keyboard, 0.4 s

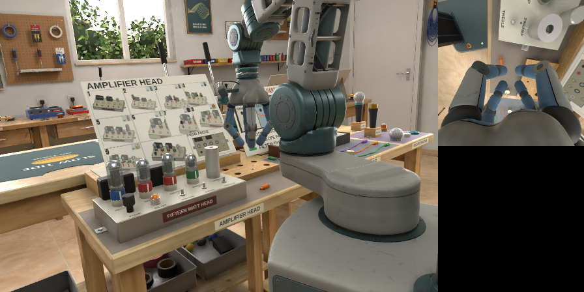R 72 172 830, 0 100 -1, -1 1 100, 29, tips 0 -24 157, 25 0 157, 0 24 157, -24 0 157. Base. Camera 306, -1 22 98, 100 7 0

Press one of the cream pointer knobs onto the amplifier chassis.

> d52 f16 w42 e15
